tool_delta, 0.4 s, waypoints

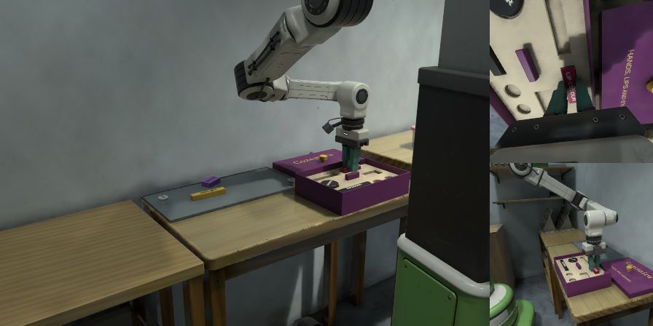R 319 474 1378, 0 100 -1, -55 1 84, 20. Base. Camera 535, -1 31 95, 100 2 0

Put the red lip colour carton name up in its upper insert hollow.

R500500500500500500522 B500500500
